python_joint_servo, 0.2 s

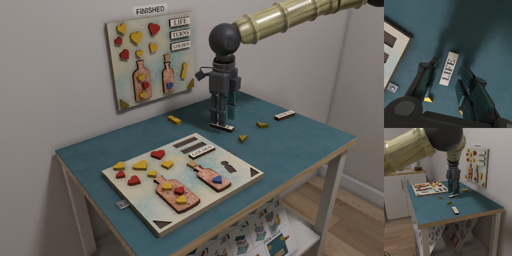R joints 120 35 61 106 -69 -74 -129, 715 -98 44, 0 0 -100, 19 -98 0, 43. Torso joints 461. Base. Camera 156 582 477, 63 -62 -47, -71 -70 -2
arm.servo_j([2.093, 0.606, 1.064, 1.848, -1.205, -1.291, -2.255])
arm.gripper.move(0.043)
torso.move(0.461)
base.move(0.000, 0.000, 0.000)

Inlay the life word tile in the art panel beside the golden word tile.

arm.servo_j([2.086, 0.604, 1.055, 1.850, -1.212, -1.278, -2.245])
arm.gripper.move(0.036)
